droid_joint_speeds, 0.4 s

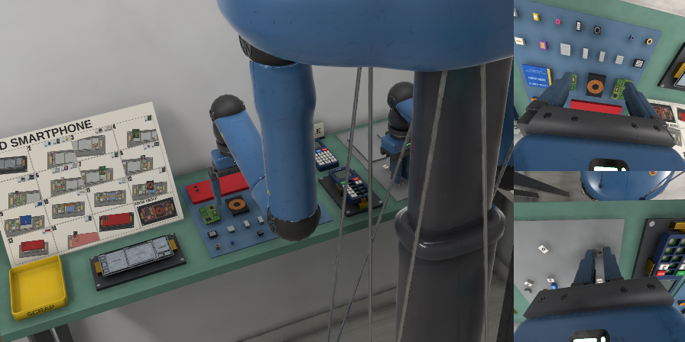R joints -10 -17 117 0 -100 0, 325 -172 28, 0 0 -100, -17 98 0, 19. L joints 5 -8 119 0 -111 -5, 373 239 82, 0 0 -100, 0 100 0, 94. Torso joints 731. Base. Camera -842 538 1006, 79 -23 -57, -34 -94 -9

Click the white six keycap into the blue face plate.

[0.00, 0.00, -0.07, 0.00, 0.07, 0.00, 0.79, 0.00, 0.00, 0.00, 0.00, 0.00, 0.00, 0.00, 0.000, 0.000, 0.000, 0.000]
